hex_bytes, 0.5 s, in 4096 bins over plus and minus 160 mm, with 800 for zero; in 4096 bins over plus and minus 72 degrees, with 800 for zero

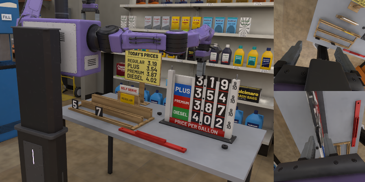R 351 232 1279, 0 100 0, -57 0 -82, 26. L -312 -5 1688, 0 100 0, 91 0 -42, 94. Base. Camera 558, 1 26 97, 100 -4 0

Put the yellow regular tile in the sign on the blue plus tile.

3C483855E800800800B82800800800800800800000800800800
